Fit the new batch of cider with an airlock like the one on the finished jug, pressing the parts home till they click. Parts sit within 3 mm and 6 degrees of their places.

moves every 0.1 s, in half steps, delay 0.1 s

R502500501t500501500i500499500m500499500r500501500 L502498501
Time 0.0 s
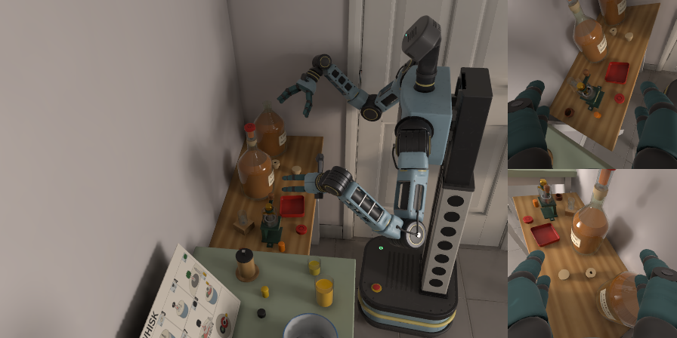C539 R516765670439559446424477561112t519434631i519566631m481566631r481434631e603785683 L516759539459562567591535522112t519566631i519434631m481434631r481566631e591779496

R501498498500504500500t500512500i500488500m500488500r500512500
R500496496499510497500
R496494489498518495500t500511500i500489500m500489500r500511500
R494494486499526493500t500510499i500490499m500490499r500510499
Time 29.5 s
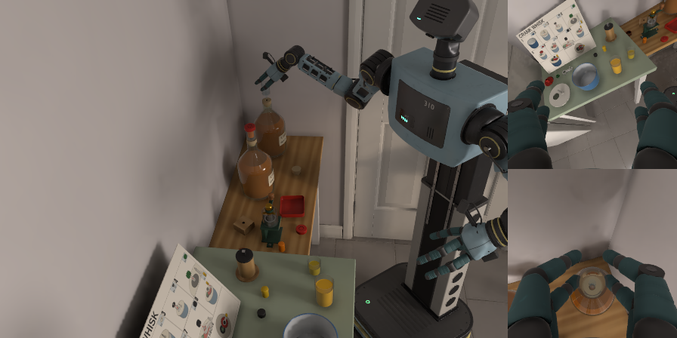C539 R484751698436569534547500588024t519480631i519520631m481522632r481478631e578738637 L581714422424562519549535580112t519566631i519434631m481434631r481566631e664734445

R503526499r500530488
R503528499r500530487
R502528501m500470487
R499526502m500470486r500530487
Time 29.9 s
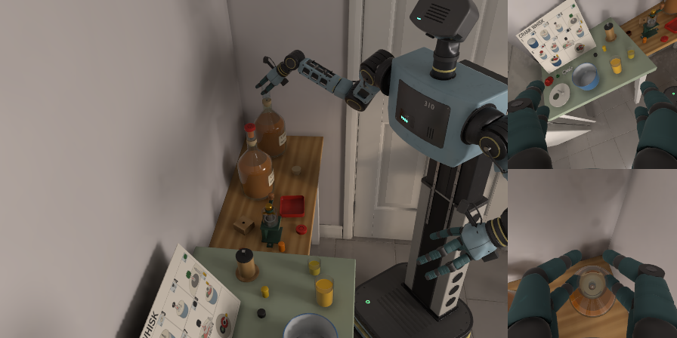C539 R484756698436569534547500588024t519480631i519520631m481522631r481478632e579739635 L581714422424562519549535580112t519566631i519434631m481434631r481566631e664734445

R499520502r500531487
Rm500469486r500531486
hold
Rm500469486r500532486
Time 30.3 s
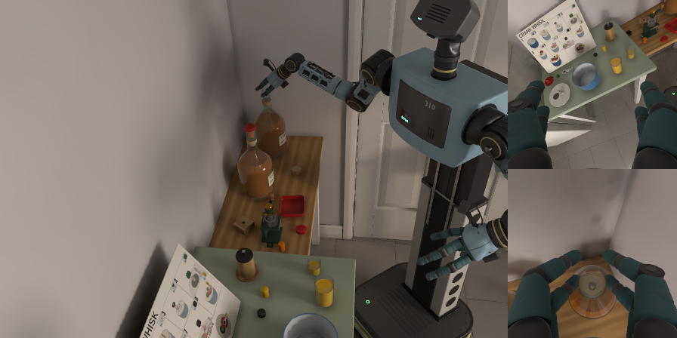C539 R484758698436568534547500588024t519480631i519520631m481522631r481478631e578739635 L582714422424562519549535580112t519566631i519434631m481434631r481566631e664734445

hold
Rr500532485
Rm500469485r500533485
R502504501m500468485
R502500501t500494500i500506500m500474487r500528487
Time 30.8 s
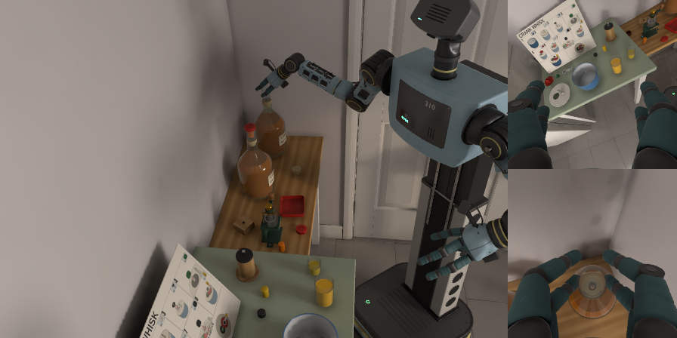C539 R484758698436569534547500588024t519480631i519520631m481522631r481478631e578739635 L582714422424562519549535580112t519566631i519434631m481434631r481566631e664734445

Rt500482500i500518500m500486492r500516492
Rt500482500i500518500m500490494r500512494
R502500501m500492495r500509495
Rm500495497r500506496
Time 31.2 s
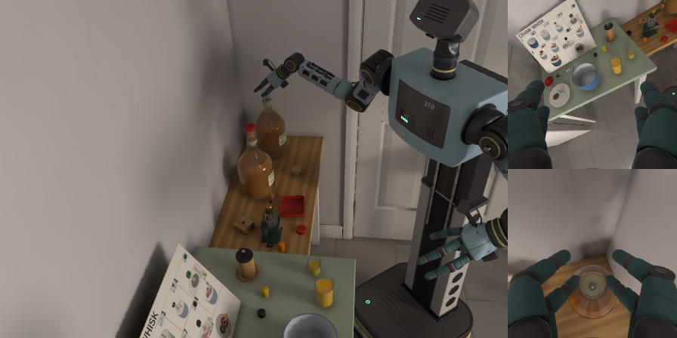C539 R484758698436569534547500588054t519464631i519534631m481523629r481478630e579739635 L581714422424562519549535580112t519566631i519434631m481434631r481566631e664734445

Rm500498498r500503497
Rm500500499r500500499
Rm500503500r500497500
Rm500505501r500494501
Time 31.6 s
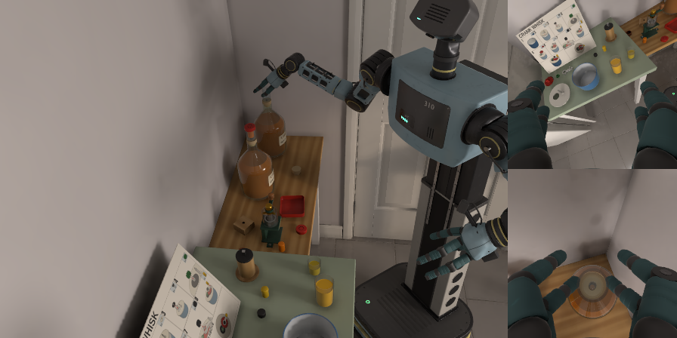C539 R484758698436569534547500588061t519461631i519538631m481525628r481476628e579739635 L581714422424562519549535580112t519566631i519434631m481434631r481566631e664734445

Rm500508502r500492502
Rm500511502r500489502
Rm500511502r500490502
Rr500492501
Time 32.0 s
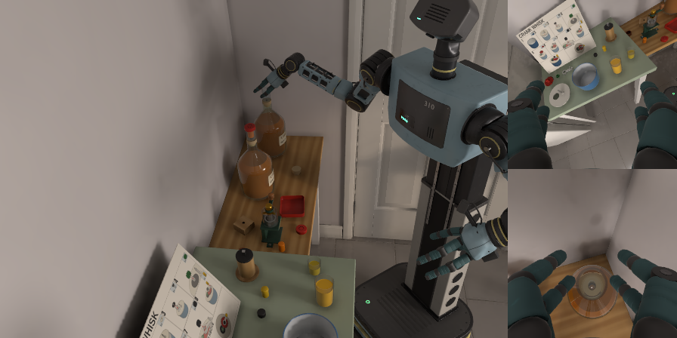C539 R484758698436569534547500588061t519461631i519538631m481534630r481466631e579739635 L581714422424562519549535580112t519566631i519434631m481434631r481566631e664734445

hold
R502496501
R503480499
R504462497
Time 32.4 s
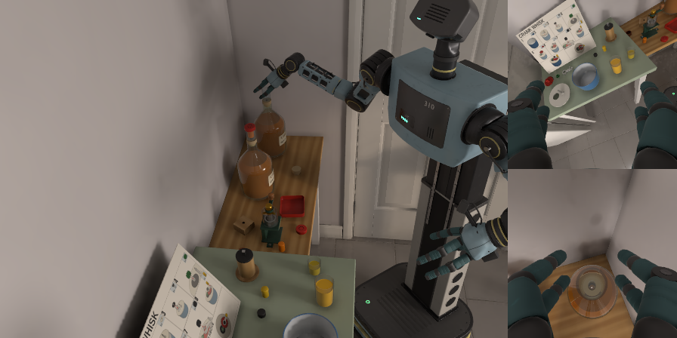C539 R484757698436569534547500588061t519461631i519538631m481539631r481462631e579739635 L581714422424562519549535580112t519566631i519434631m481434631r481566631e664734445

R504450497
R504448497
R504462497
hold
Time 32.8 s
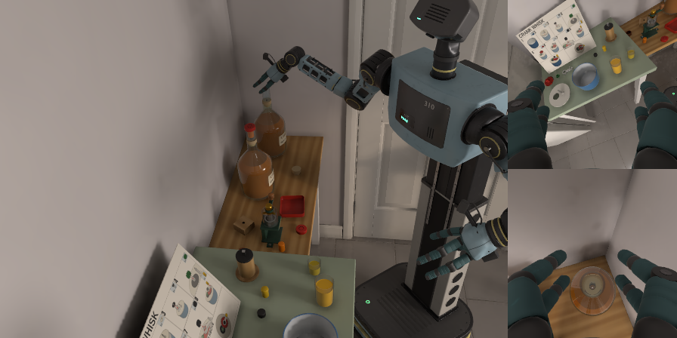C539 R485750698436569534547500588061t519461631i519538631m481539631r481462631e578738636 L581714422424562519549535580112t519566631i519434631m481434631r481566631e664734445

hold
R502498501t500506500i500494500m500494500r500506500
Rt500512500i500488500m500488500r500512500
Rt500512500i500488500m500488500r500512500
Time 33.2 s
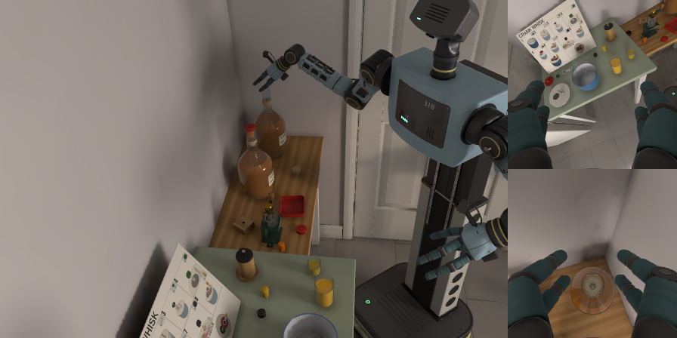C539 R485748698436569534547500588057t519464631i519537631m481537631r481464631e578737637 L581714422424562519549535580112t519566631i519434631m481434631r481566631e664734445

Rt500512500i500488500m500488500r500512500
Rt500512500i500488500m500488500r500512500
Rt500506498i500492498m500492498r500508498
Rt500518493i500473489m500473489r500527489
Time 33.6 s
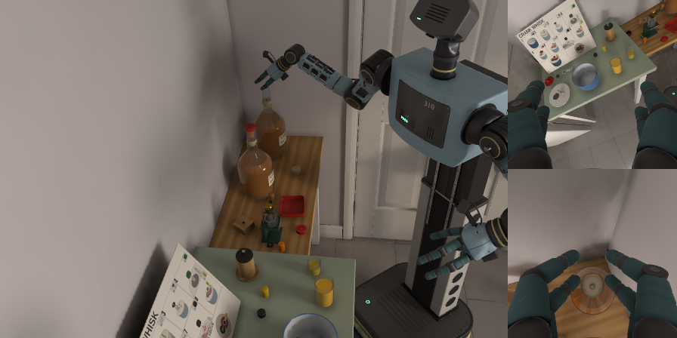C539 R485748698436569534547500588025t519480631i519521631m481521631r481479631e578737637 L581714422424562519549535580112t519566631i519434631m481434631r481566631e664734445

Rt500505499i500493498m500493498r500507498
Rt500516494i500476489m500476489r500523489
Rt500493503i500508504m500508504r500492504
Rt500493503i500510505m500510505r500490505
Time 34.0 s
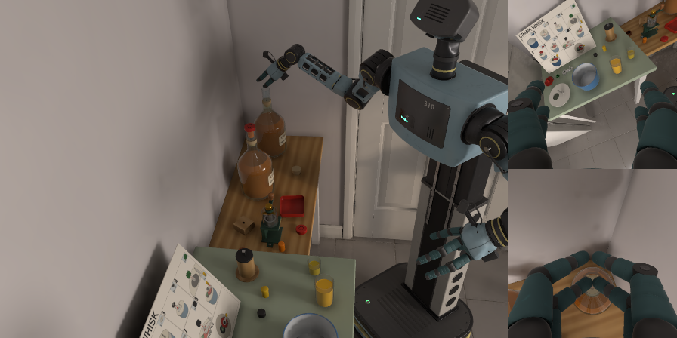C539 R485748698436569534547500588000t519491627i519504625m481506626r481494626e578737637 L581714422424562519549535580112t519566631i519434631m481434631r481566631e664734445

hold
hold
hold
hold
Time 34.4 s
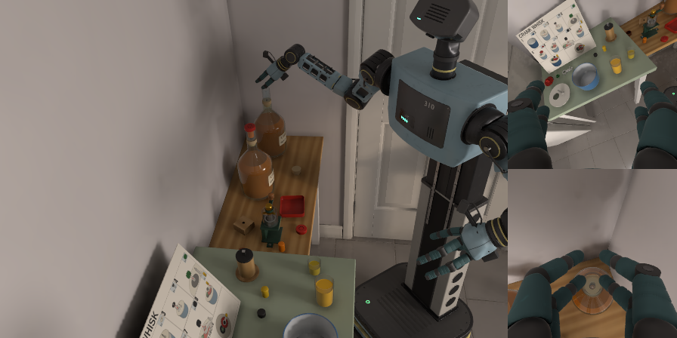C539 R485748698436569534547500588019t519482631i519517631m481517631r481483631e578737637 L581714422424562519549535580112t519566631i519434631m481434631r481566631e664734445

R503498499
hold
hold
R501498498
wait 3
R503508499e506498501
R502520501
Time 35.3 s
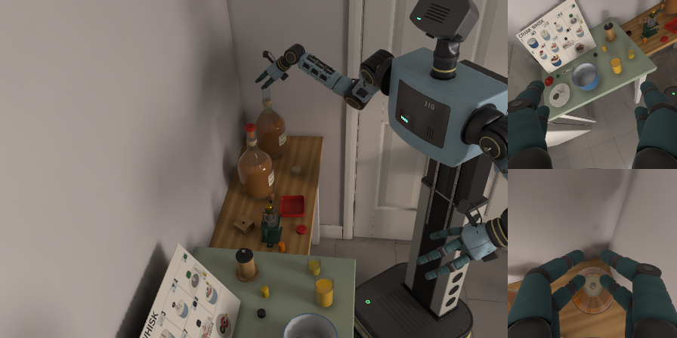C539 R485749697436569534547500588019t519482631i519517631m481517631r481483631e578737637 L581714422424562519549535580112t519566631i519434631m481434631r481566631e664734445

R501528503
R498528504
R496528505
R495534506
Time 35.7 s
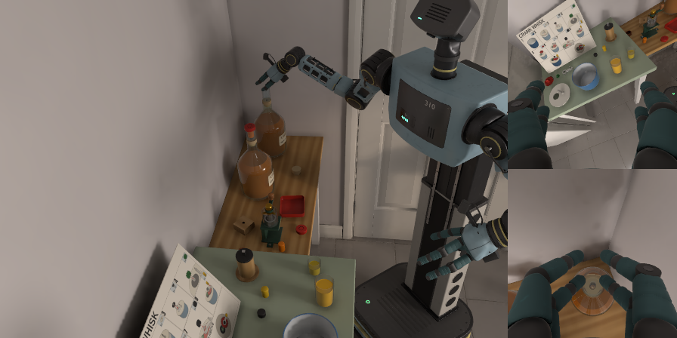C539 R485751697435568535547499588019t519482631i519517631m481517631r481483631e578738636 L582714421424562519549535580112t519566631i519434631m481434631r481566631e665734445

R494534508
hold
Rm500501501
Rr500498501
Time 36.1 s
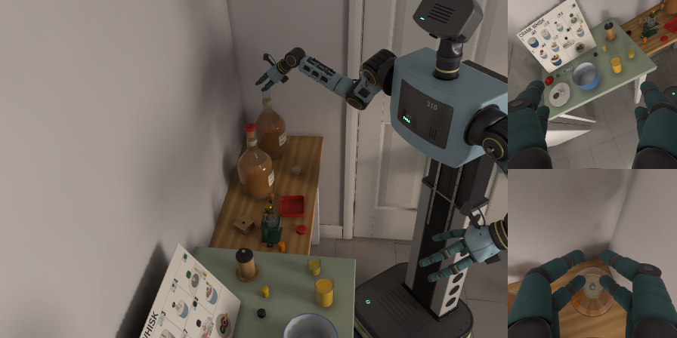C539 R485751698435568535547499588019t519482631i519517631m481517630r481483630e578737636 L582714421424562519549535580112t519566631i519434631m481434631r481566631e665734445

hold
Rm500502502
R497522505r500498502
R500506500
R509490495m500503502
R520476490
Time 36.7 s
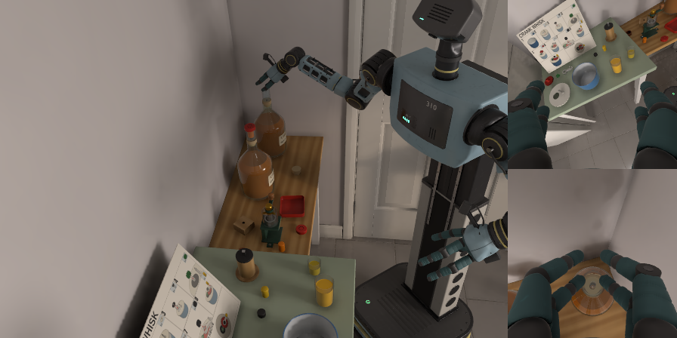C539 R485751697436569534547499588019t519482631i519517631m481517631r481483631e578737636 L582714422424562519549535580112t519566631i519434631m481434631r481566631e665734445

R532466475t500491500i500509500m500513501r500488501
R541462456500496500500m500510500r500490500
R539474432502490496500i500508500m500507499r500493499e543514485
R533492409503482493500e547514480
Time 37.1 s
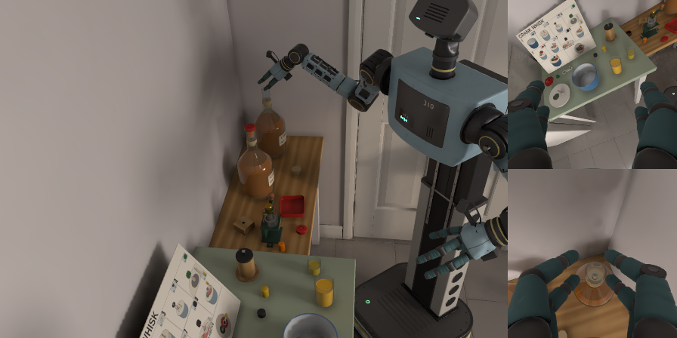C539 R489746693436569534546499589033t519475631i519524631m481527632r481474632e582739635 L581714422424562519549536580112t519566631i519434631m481434631r481566631e664734445

R523510393503474488500m500500499e546514478
R514520383502466486500e544512479
R511526376503460484500e536508484
R506528376504458482500e532504489
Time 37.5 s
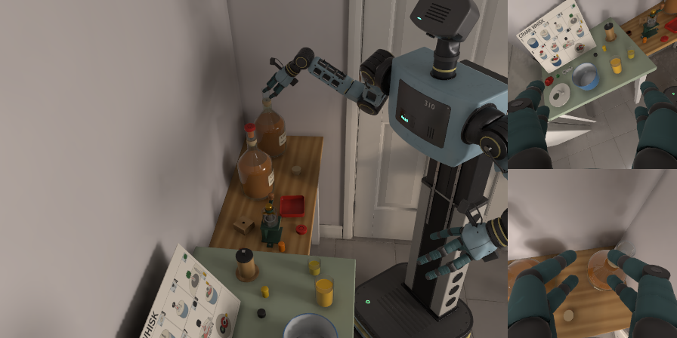C539 R493748672436573524529494595037t519473631i519526631m481527631r481473631e591742631 L581714422424562519549535580112t519566631i519434631m481434631r481566631e665734445

R505530378504456482500e525500494
R504530382504456482500e521498499
R503532384506456483500e515496501
R503532384506456483500e509496504
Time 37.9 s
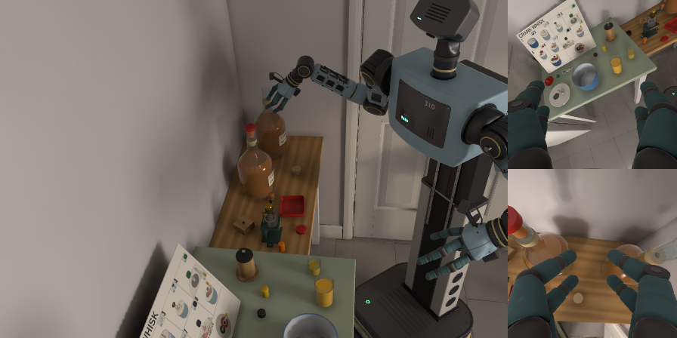C539 R494753652439579512504488599037t519473631i519526631m481527631r481473631e595742630 L581714422424562519549535580112t519566631i519434631m481434631r481566631e664734445

R503532384506456483500
R501532383504456482500
R501532383503456484500
R501532383503454484500
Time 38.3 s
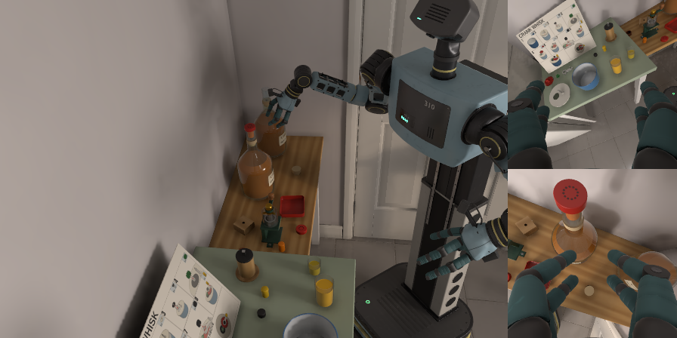C539 R494759632446584501478485597037t519473631i519526631m481527631r481473631e594741631 L581714422424562519549535580112t519566631i519434631m481434631r481566631e664734445

R501532383505454485500
R501534383505454485500
R502534381505456485500e460494514
R502534381505456485500
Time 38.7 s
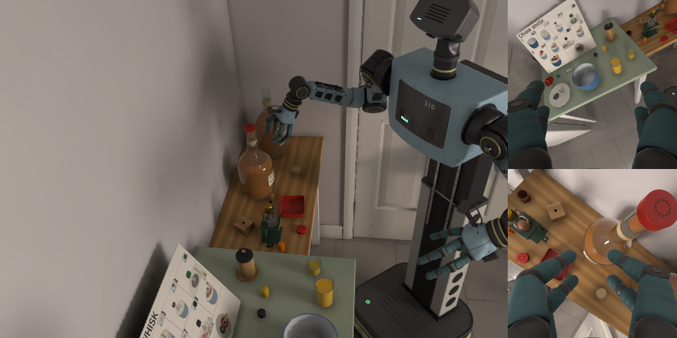C539 R494764614453588492456485589037t519473631i519526631m481527631r481473631e591741632 L581714422424562519549535580112t519566631i519434631m481434631r481566631e664734445

R502534381504454487500
R502534381504454487500
R503534379504454487500
R503534379506454487500
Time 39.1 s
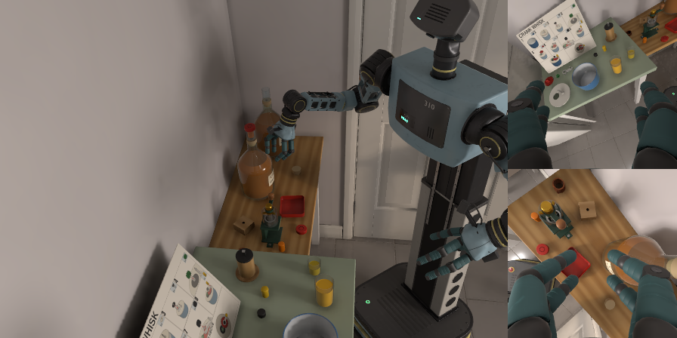C539 R494770594464592484434486574037t519473631i519526631m481527631r481473631e582740633 L581714422424562519549535580112t519566631i519434631m481434631r481566631e665734445

R502536377506454487500
R502536377505454489500
R502536377503456488500
R503536377503454488500
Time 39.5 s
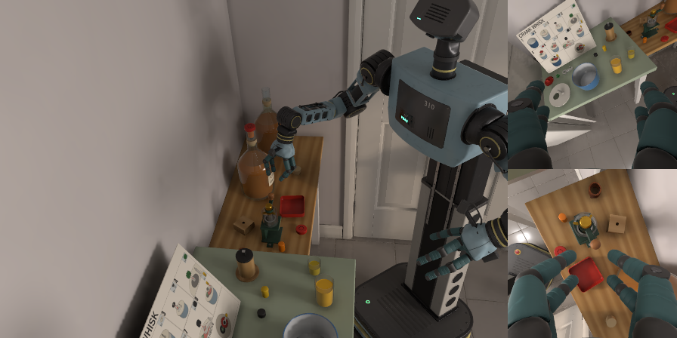C539 R494777570477595480414490551037t519473631i519526631m481527631r481473631e566742627 L581714422424562519549535580112t519566631i519434631m481434631r481566631e665734445

R504538376503454488500
R503540375503454490500
R503544375503454490500
R502548377504454491500
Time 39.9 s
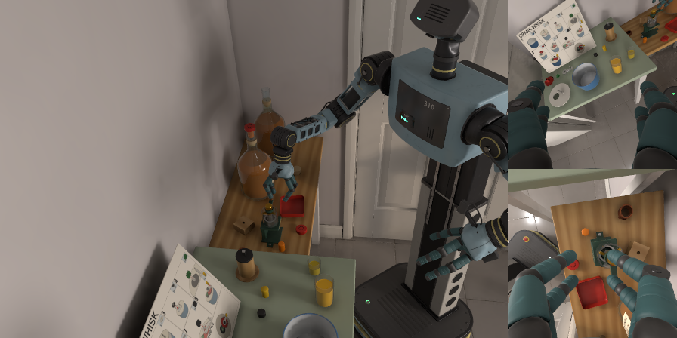C539 R495784549489597478404495527037t519473631i519526631m481527631r481473631e554744614 L581714422424562519549535580112t519566631i519434631m481434631r481566631e665734445

R501552392503458493500
R499556415503462495500
R498566448500472496500
R495580482499482497500
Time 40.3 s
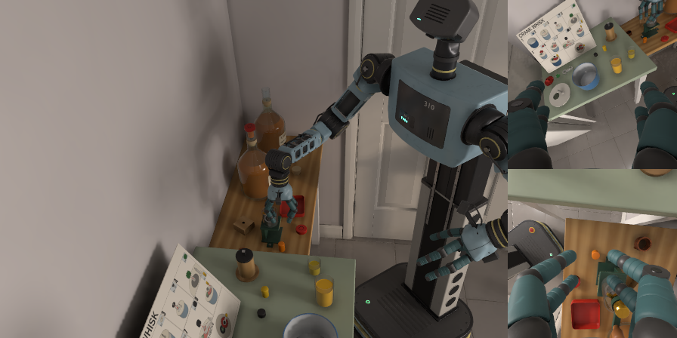C539 R495794532499598479400499504037t519473631i519526631m481527631r481473631e548744601 L581714421424562519549535580112t519566631i519434631m481434631r481566631e665734445

R492596507
R490608520
R491604524
R494588522
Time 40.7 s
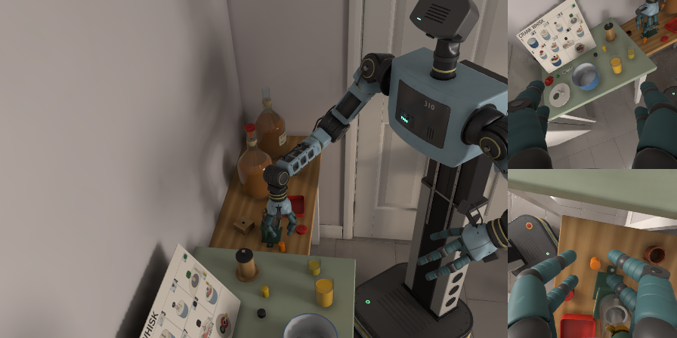C539 R493811534500598478400500500037t519473631i519526631m481527631r481473631e549745597 L581714422424562519549535580112t519566631i519434631m481434631r481566631e665734445

R497560516
R499532511502500501500
R499512506
hold
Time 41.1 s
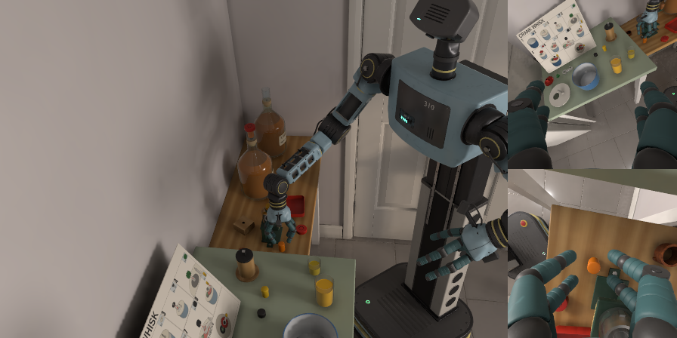C539 R493818536500598479400500500037t519473631i519526631m481527631r481473631e549745596 L581714422424562519549535580112t519566631i519434631m481434631r481566631e665734445

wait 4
R501500503
hold
hold
R500514500
R499530497
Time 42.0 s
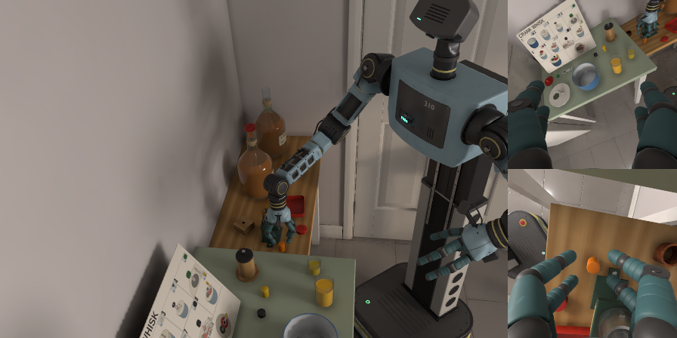C539 R493819536500598479400500500037t519473631i519526631m481527631r481473631e549745596 L581714422424562519549535580112t519566631i519434631m481434631r481566631e665734445

R500546496
R501550494
R500544496
R501536498
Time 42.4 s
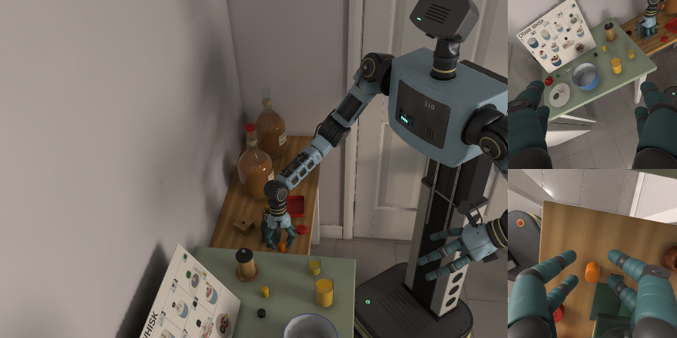C539 R492827534500598479400500500037t519473631i519526631m481527631r481473631e548745591 L581714422424562519549535580112t519566631i519434631m481434631r481566631e665734445

R500520500
hold
hold
Rt500505500i500494500m500495500r500505500
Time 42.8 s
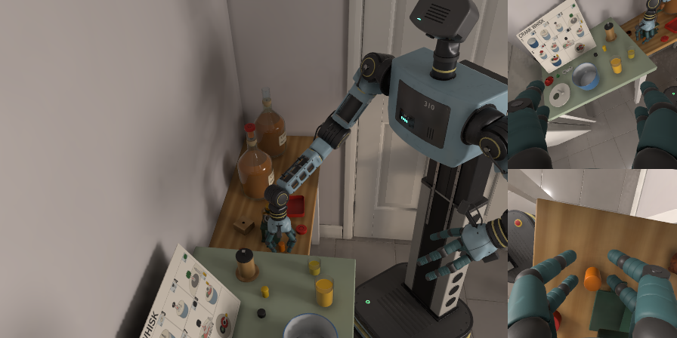C539 R492830534500598479400500500037t519473631i519526631m481527631r481473631e548745589 L581714422424562519549535580112t519566631i519434631m481434631r481566631e665734445

hold
Rt500505500r500505500
Rt500505500i500495500m500495500r500505500
Rt500504500m500495500r500505500
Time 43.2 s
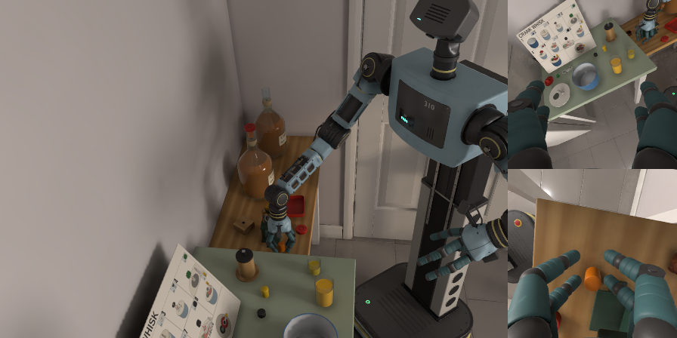C539 R492830534500598479400500500025t519479631i519520631m481522631r481478631e548745589 L581714422424562519549535580112t519566631i519434631m481434631r481566631e665734445

Rt500501500i500499500m500498500r500502500
Rt500508497i500487495m500488496r500513496
Rt500501500i500498500m500499500r500501500
R501496503t500508498i500487496m500487496r500513496
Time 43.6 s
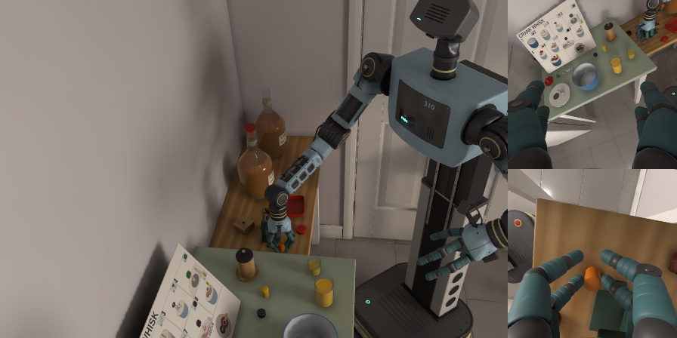C539 R492830534500598479400500500014t519484630i519514630m481518630r481483631e548745589 L581714422424562519549535580112t519566631i519434631m481434631r481566631e665734445

R502484501t500512495i500482491m500478490r500522490
R503466499t500498501i500505501m500499500r500500501
R507444495m500500501
R515428487i500513505
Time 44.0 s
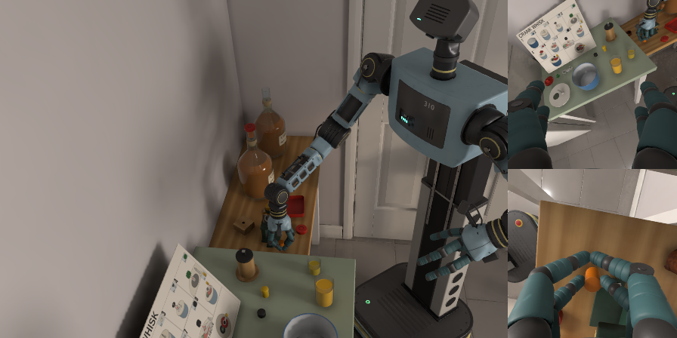C539 R493825534500598479400500501008t519486630i519511629m481518631r481482632e549745591 L581714422424562519549535580112t519566631i519434631m481434631r481566631e665734445

R523408480r500501500
R526396475498500499500r500501499
R526396479r500502499
R523406489498502499500
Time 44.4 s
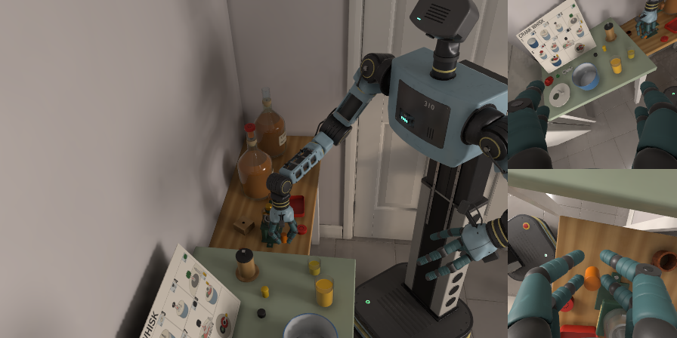C539 R496809530499598478400499501018t519483631i519517631m481519632r481481632e550746596 L581714422424562519549535580112t519566631i519434631m481434631r481566631e665734445

R519416520500506500500r500502499e501496540
R516422554501512498500m500498499
R511426587501522498500r500502499
R510430609499528497500
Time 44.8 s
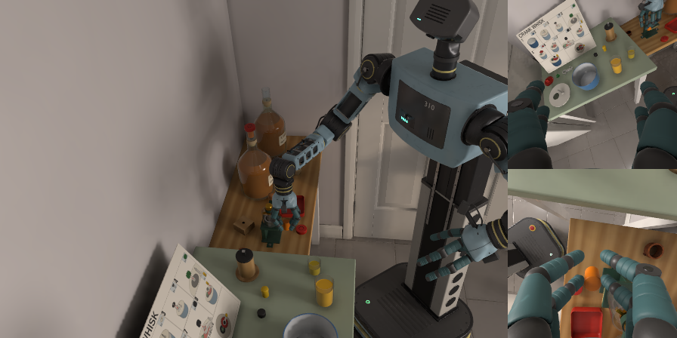C539 R499797534498598478400499505018t519483631i519517631m481519632r481482631e551746602 L581714421424562519549535580112t519566631i519434631m481434631r481566631e665734445

R505434622498536499500m500498499
R501438627500540500500m500497499r500503499
R498442628501542498500
R498444628501544498500
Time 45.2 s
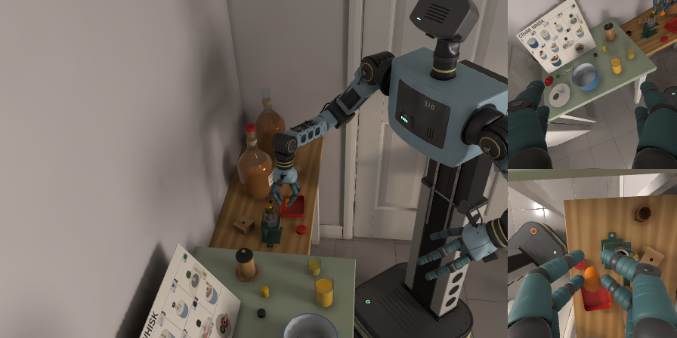C539 R499786554494597478403499526018t519483631i519517631m481518631r481482631e556744617 L581714422424562519549535580112t519566631i519434631m481434631r481566631e665734445

R498446630501544498500
R495448631503546499500
R494450632503546499500
R492452632503546499500m500497499
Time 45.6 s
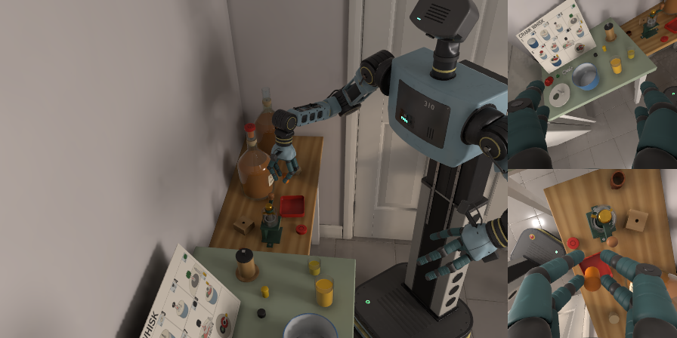C539 R498776578488597481415500552018t519483631i519517631m481518631r481482631e566739632 L581714422424562519549535580112t519566631i519434631m481434631r481566631e665734445

R494452632501546498500
R492454632503546499500m500496499
R493454634503546499500r500503499
R491454633502546501500
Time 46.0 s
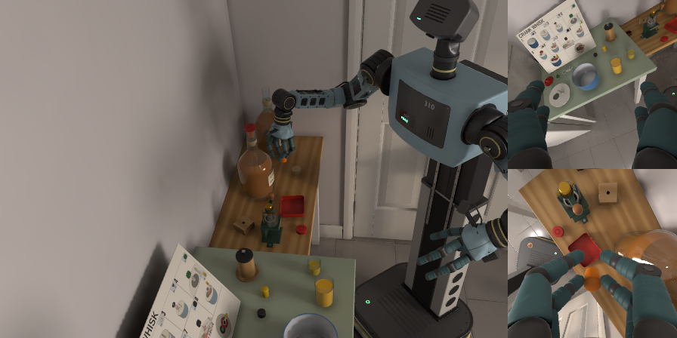C539 R497768600484598485431500573018t519483631i519517631m481518631r481482631e573737636 L581714422424562519549535580112t519566631i519434631m481434631r481566631e664734445

R493456634500546500500r500504499e524480525
R493458634500544500500e518470533
R491458633503544499500e510466534
R491458633503544499500e509460537
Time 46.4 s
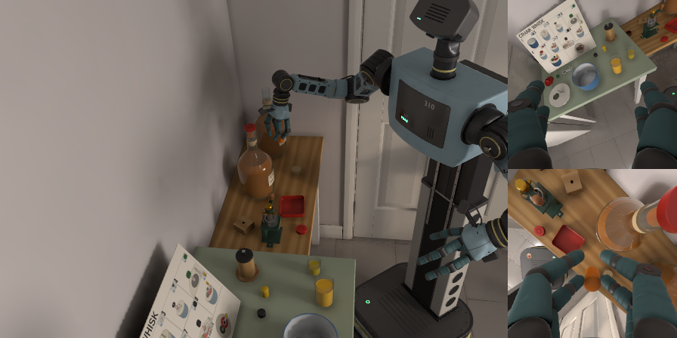C539 R495760623481598489452501588018t519483631i519517631m481518631r481482631e577733641 L581714422424562519549535580112t519566631i519434631m481434631r481566631e664734445

R491458633502546501500e502462532
R493458634502546501500r500504500e498468528
R493458634502544501500e489474519
R493458634502544501500e481474515
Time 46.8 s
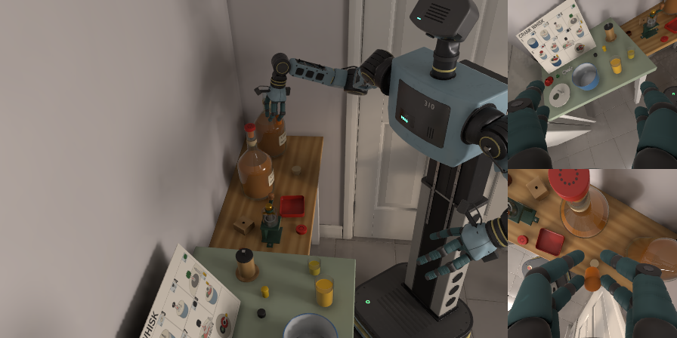C539 R494754642479598494473500596018t519483631i519517631m481518631r481482631e577729645 L581714422424562519549535580112t519566631i519434631m481434631r481566631e664734445

R493460634500544500500e477472516
R493462634502544501500m500496499r500505499e473466518
R495464635503544499500
R495464635503544499500r500505498
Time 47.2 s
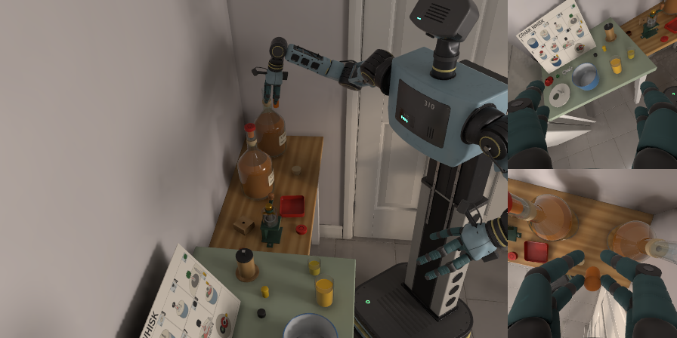C539 R492747668478598500501501600018t519483631i519517631m481518631r481482632e572722648 L581714422424562519549535580112t519566631i519434631m481434631r481566631e664734445

R496466633502544501500
R497468625502540501500
R501474605502534501500m500495499
R501480580503526499500r500504498
